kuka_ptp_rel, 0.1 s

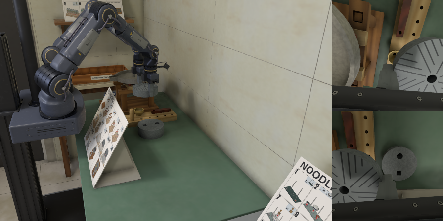R joints -32 53 -18 83 -7 54 19, 520 -47 203, -1 -2 -100, 9 -100 2, 0. L joints -1 46 18 92 -41 58 47, 503 110 202, -1 2 -100, 10 -100 -2, 0. Torso joints 584. Base. Camera 118 -1372 726, 32 86 -41, 94 -34 1

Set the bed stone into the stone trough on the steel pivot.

R: PTP_REL {A1 -1.29, A2 -0.26, A3 0.18, A4 -1.84, A5 0.17, A6 2.49, A7 1.02}
L: PTP_REL {A1 0.90, A2 -2.19, A3 0.48, A4 0.06, A5 1.02, A6 1.62, A7 -1.73}
L: GRIP(0.4)
